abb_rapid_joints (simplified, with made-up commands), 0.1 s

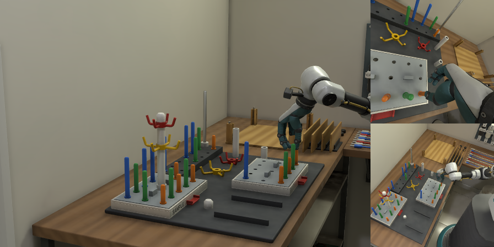R joints -13 37 129 11 -102 71, 322 -384 99, -10 14 -98, 57 -81 -17, 24, tips 17 29 125, 24 68 126, 6 68 125, -10 40 66, -22 39 59. Torso joints 439. Base. Camera 678 1271 541, -1 -98 -22, -100 1 0
MoveAbsJ [-12.8,36.9,129.5,11.0,-102.0,71.2], v10, fine, tool0;
g_MoveTo 23.9;
Set_thumb [17.2,28.7,124.8];
Set_index [24.0,67.6,125.8];
Set_middle [5.7,67.5,124.8];
Set_ring [-9.5,39.7,66.4];
Set_little [-21.7,39.1,59.2];
Set_torso [439.4];
Set_base [0.0,0.0,0.0];

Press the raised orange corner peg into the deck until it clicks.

MoveAbsJ [-12.5,37.9,130.0,11.9,-102.7,71.9], v40, fine, tool0;
g_MoveTo 20.4;
Set_thumb [18.9,31.3,124.6];
Set_ring [-9.6,39.7,66.5];
Set_little [-21.6,39.1,59.2];
Set_base [0.1,0.0,0.0];
